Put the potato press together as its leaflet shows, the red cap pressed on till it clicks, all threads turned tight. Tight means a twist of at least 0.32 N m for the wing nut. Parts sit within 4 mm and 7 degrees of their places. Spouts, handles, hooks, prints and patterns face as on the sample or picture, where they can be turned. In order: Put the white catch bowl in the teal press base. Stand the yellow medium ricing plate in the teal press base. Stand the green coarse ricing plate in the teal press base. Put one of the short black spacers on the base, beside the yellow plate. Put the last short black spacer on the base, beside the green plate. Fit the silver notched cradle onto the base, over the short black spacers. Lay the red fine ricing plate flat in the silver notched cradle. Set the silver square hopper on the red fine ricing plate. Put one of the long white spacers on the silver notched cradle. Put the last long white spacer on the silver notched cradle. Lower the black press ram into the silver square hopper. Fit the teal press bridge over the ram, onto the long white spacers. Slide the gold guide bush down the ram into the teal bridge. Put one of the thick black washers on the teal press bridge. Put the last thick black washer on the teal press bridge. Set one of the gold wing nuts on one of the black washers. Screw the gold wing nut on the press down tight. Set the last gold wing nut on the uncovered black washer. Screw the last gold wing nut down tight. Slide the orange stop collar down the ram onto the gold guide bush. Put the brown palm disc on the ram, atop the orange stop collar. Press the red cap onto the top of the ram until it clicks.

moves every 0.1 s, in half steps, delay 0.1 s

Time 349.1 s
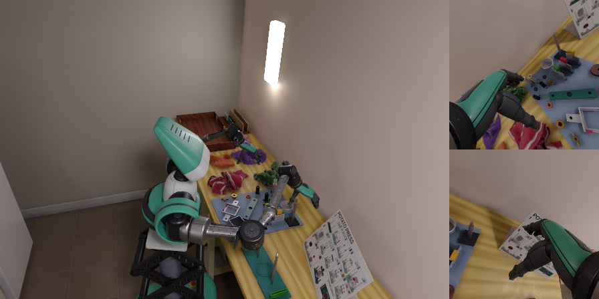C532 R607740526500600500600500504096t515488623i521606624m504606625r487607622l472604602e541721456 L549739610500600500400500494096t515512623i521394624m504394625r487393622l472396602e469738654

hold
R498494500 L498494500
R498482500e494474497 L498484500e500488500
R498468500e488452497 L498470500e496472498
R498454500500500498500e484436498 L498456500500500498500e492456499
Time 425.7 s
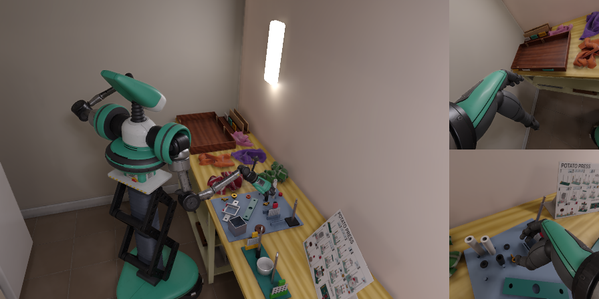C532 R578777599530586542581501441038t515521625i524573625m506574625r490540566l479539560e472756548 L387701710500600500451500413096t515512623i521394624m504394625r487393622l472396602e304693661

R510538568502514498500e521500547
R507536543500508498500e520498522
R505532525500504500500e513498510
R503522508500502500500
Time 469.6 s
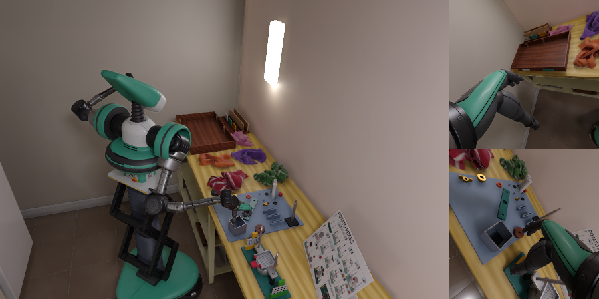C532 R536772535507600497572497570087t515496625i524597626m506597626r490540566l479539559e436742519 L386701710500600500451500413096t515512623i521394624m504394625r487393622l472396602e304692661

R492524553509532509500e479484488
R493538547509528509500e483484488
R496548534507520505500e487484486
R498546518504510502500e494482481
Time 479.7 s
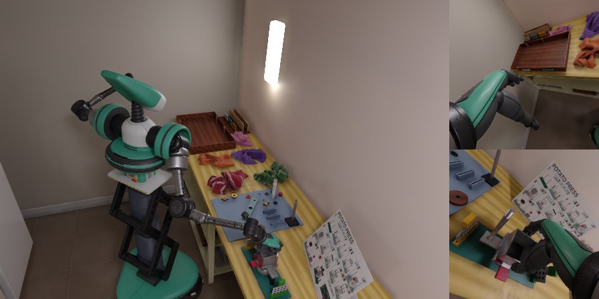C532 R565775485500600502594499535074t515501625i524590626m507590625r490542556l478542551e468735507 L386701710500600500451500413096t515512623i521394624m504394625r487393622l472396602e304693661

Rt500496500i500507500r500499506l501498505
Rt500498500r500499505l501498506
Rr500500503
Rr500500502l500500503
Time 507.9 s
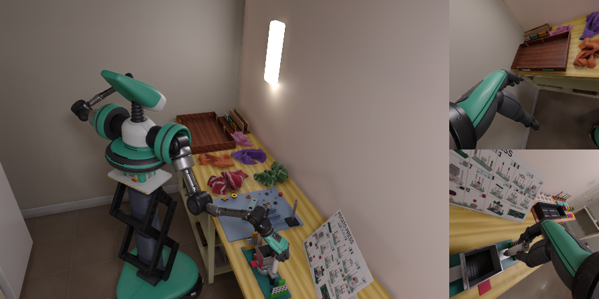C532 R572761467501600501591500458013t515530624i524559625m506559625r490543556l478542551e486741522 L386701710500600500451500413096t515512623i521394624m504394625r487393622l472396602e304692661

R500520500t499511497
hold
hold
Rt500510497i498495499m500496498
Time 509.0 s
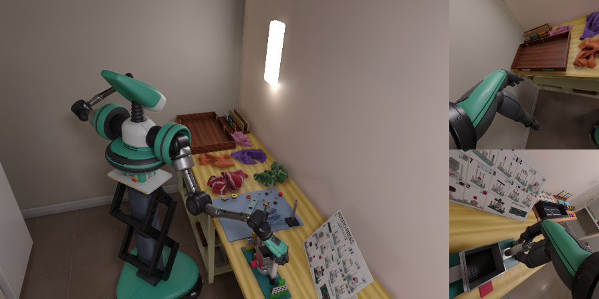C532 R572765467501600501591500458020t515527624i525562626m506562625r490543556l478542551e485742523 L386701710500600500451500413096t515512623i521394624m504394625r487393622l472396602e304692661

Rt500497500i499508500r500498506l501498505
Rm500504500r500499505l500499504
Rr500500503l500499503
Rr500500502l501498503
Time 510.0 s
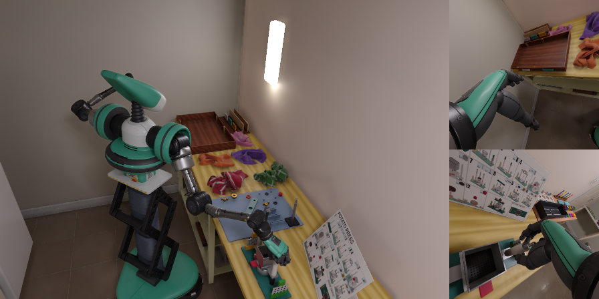C532 R572765467501600501591500458032t515523624i524571626m506570625r490540565l479538558e485742523 L386701710500600500451500413096t515512623i521394624m504394625r487393622l472396602e304692661

R509440525504504496500
R522446555511510491500l500500501
R531466582518514488500
R537486597521516488500
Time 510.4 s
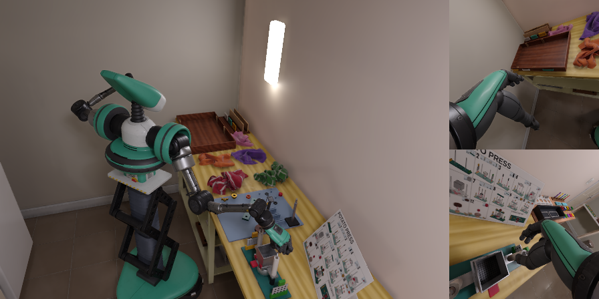C532 R576753475505600506589498454032t515523624i524571626m506570625r490540566l479539559e488741524 L386701709500600500451500413096t515512623i521394624m504394625r487393622l472396602e304692661

R541498601524516487500
R540500603524516485500
R538500603524516485500
R538498603522516484500
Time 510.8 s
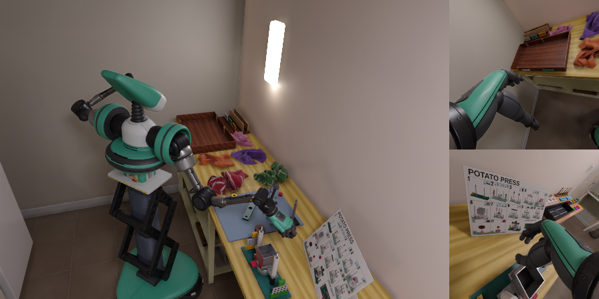C532 R585752497517596521582498443032t515523624i524571626m506570625r490540566l479539560e491745535 L387701710500600500451500413096t515512623i521394624m504394625r487393622l472396602e304692661

R540500603522518484500
R540500603520518484500
R538500605520516482500
R538500605520516482500
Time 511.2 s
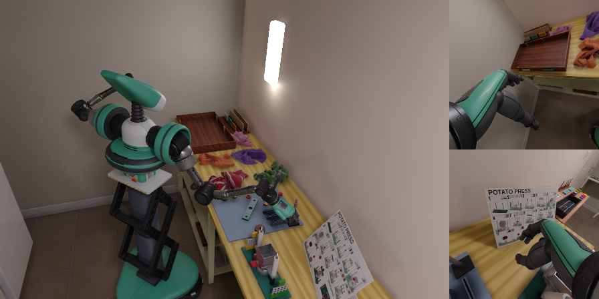C532 R594751520532589532573498432032t515523624i524571626m506570625r490540566l479539560e492749550 L386701710500600500451500413096t515512623i521394624m504394625r487393622l472396602e304692661

R538502603520516482500
R538502603518516480500e488504567
R538502605516518480500e484502569
R536504603516518480500
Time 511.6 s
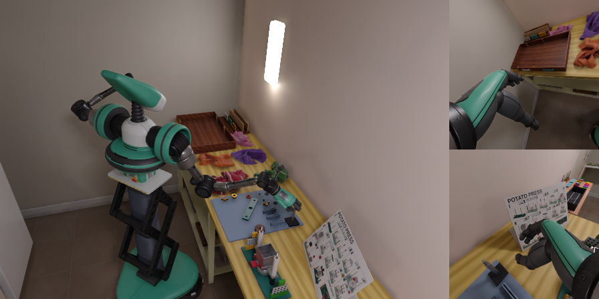C532 R603751542548578539564499423032t515523624i524571626m506570625r490540566l479539560e490750565 L386701710500600500451500413096t515512623i521394624m504394625r487393622l472396602e304692661

R533506594516514482500
R529512580514512483500
R522520557509510489500
R514526536507506493500
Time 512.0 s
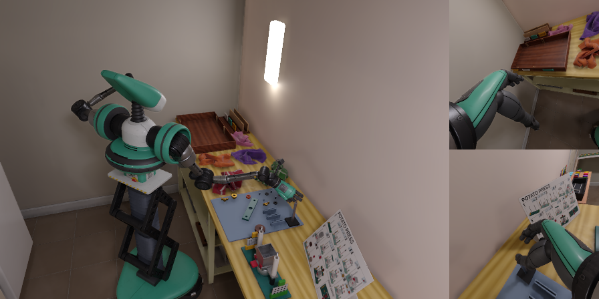C532 R611753562562567541555500416032t515523624i524571626m506570625r490540566l479539560e487749581 L386701710500600500451500413096t515512623i521394624m504394625r487393622l472396602e304693661

R506520517
hold
hold
hold
R500500500
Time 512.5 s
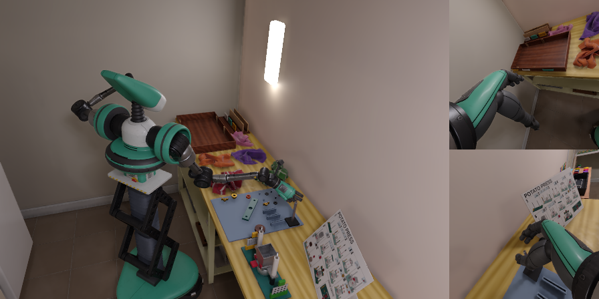C532 R611755565564565542554501416032t515523624i524571626m506570625r490540566l479539560e486748583 L386701710500600500451500413096t515512623i521394624m504394625r487393622l472396602e304693661

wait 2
R500520498500502500500
R500540496
R500552496
R500550498498500500500
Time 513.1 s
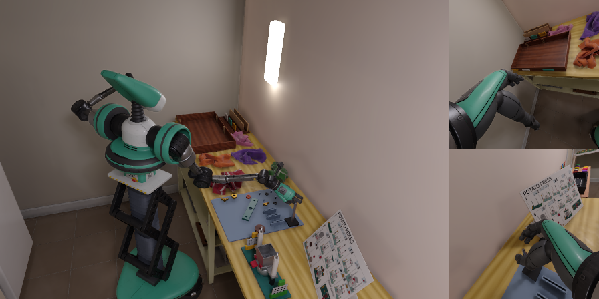C532 R612759564564565541553501415032t515523624i524571626m506570625r490540566l479539560e486749582 L386701710500600500451500413096t515512623i521394624m504394625r487393622l472396602e304693661

R498552500
R498550502
R500544500
R500534500
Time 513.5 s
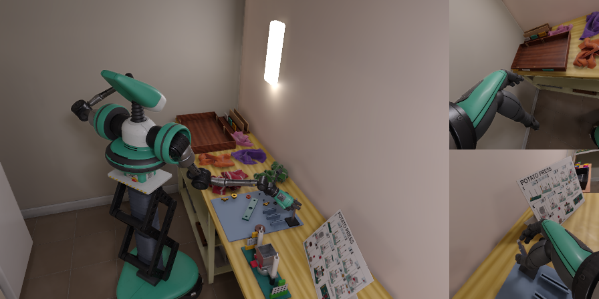C532 R612772564564565541553500415032t515523624i524571626m506570625r490540566l479539560e483750581 L386701710500600500451500413096t515512623i521394624m504394625r487393622l472396602e304693661

R500520500
hold
hold
Rt500503500i500496500m500498500
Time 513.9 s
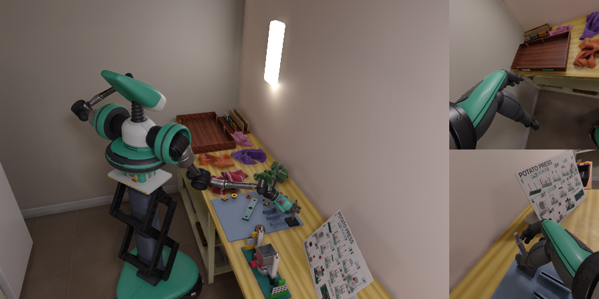C532 R612775564564565540553500415032t515523624i524571626m506570625r490540566l479539560e483751581 L387701710500600500451500413096t515512623i521394624m504394625r487393622l472396602e304693661

Rt500505500i500494500m500495500
Rt500505500i500494500
Rt500505500i500494500m500495500
Rt500504500i500494500m500495500
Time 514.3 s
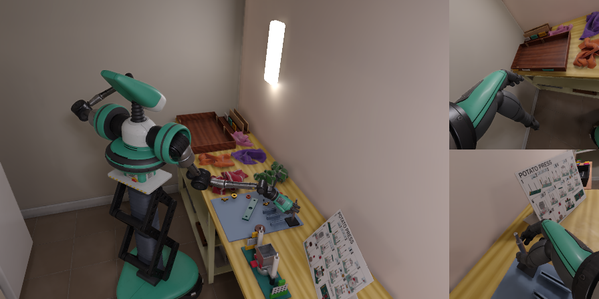C532 R612775564564565540553500415022t515528624i524564626m506566625r490540566l479539560e483750581 L386701710500600500451500413096t515512623i521394624m504394625r487393622l472396602e304693661

Rt500504500i500494500m500495500
Rt500504500i500494500m500495500
Rt500504500i500494500m500495500
Rt500505500m500495500
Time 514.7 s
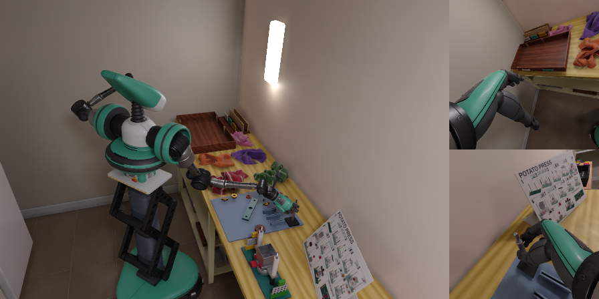C532 R612775564564565540553500415010t515533625i524557626m506559625r490540566l479539560e483750581 L386701710500600500451500413096t515512623i521394624m504394625r487393622l472396602e304693661

Rt500504499i499496499m500499499
Rt501512496i498494497m500496497r500500498l500501498
Rt502519493i498490496m499493496r500500497l501500497
Rt502520492i498489495m499492496r500500497l501501497
Rt502520493i498488496m499491497r500500497l501501497
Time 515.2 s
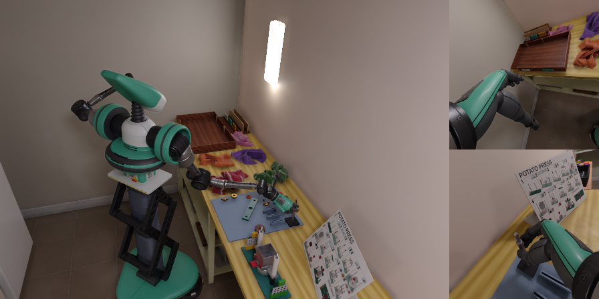C532 R612775564564565540553500415007t515535624i524556626m506558625r490540564l479539558e483750581 L386701710500600500451500413096t515512623i521394624m504394625r487393622l472396602e304693661

Rm500491496r500500497
Ri497489496r500500497l500500498
Rr500500497l500500498
R500496500
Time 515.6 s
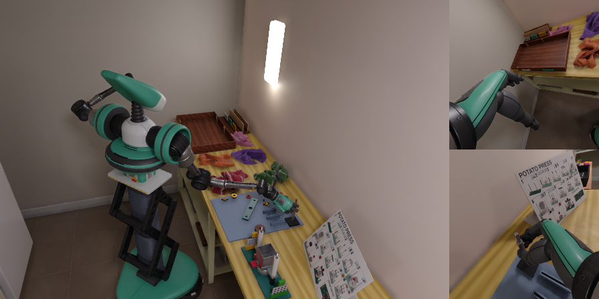C532 R612775564564565540553500415006t515535624i525555626m506558625r490540560l479540554e483750581 L386701710500600500451500413096t515512623i521394624m504394625r487393622l472396602e304693661

R498472498r500501497l500501498
R497444494
R485426472
R470424448r499501499l500501499e491512473
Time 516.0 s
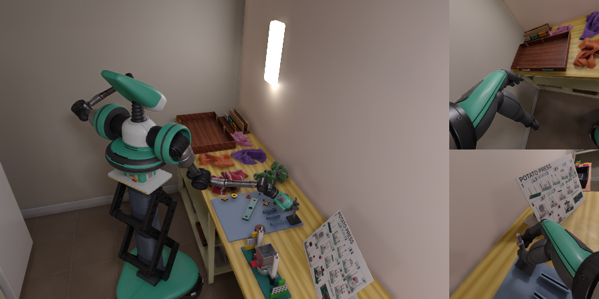C532 R611768563564565541553501415006t514535624i524554626m506558625r490541557l479541552e483750581 L387701710500600500451500413096t515512623i521394624m504394625r487393622l472396602e304693661

R458428429500498500500
R455434420
R453438418t503520493r500501499
R451438418500498500500
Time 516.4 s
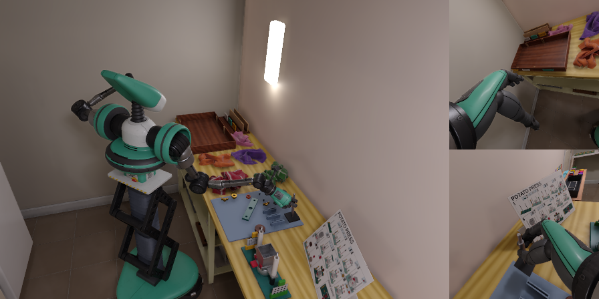C532 R603755550564565541554500416006t514535624i524554626m506558625r490542557l478542551e481753574 L386701710500600500451500413096t515512623i521394624m504394625r487393622l472396602e304693661

R451436418
R453436416500498500500
R453438416500498500500
R451438418500498500500e510498445
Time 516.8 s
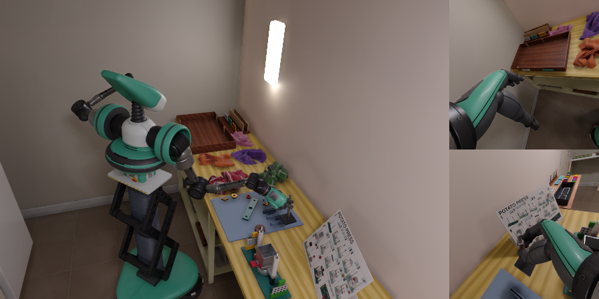C532 R592740531563565542555500417006t514535624i524554626m506558625r490542556l478542551e482754563 L387701710500600500451500413096t515512623i521394624m504394625r487393622l472396602e304693661

R451438418500498500500
R453438418500498500500
R453438418500498500500
R453438418500498500500
